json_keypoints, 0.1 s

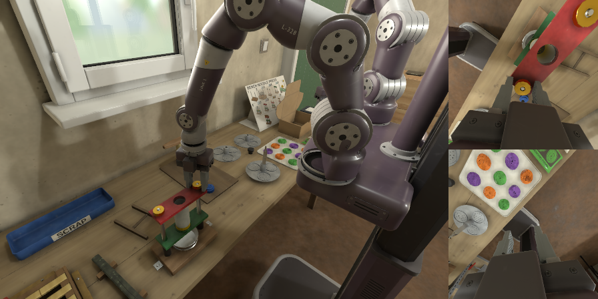R 248 -327 273, 0 0 -100, -60 -80 0, 42. L 359 334 219, -1 0 -100, 90 43 0, 39. Base. Camera -40 661 666, 56 -63 -53, -74 -67 1
{"right": {"points": [248.2, -327.1, 392.9, 266.5, -301.9, 272.8, 228.8, -351.7, 272.9]}, "left": {"points": [360.1, 333.9, 338.9, 386.0, 346.9, 218.8, 332.8, 321.9, 219.0]}, "base": [0.0, 0.0, 0.000]}

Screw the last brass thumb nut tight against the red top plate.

{"right": {"points": [248.2, -327.1, 392.8, 266.5, -301.9, 272.8, 228.8, -351.7, 272.8]}, "left": {"points": [359.3, 333.7, 339.2, 376.2, 358.4, 219.4, 342.5, 310.1, 219.1]}, "base": [-0.1, 0.0, 0.000]}
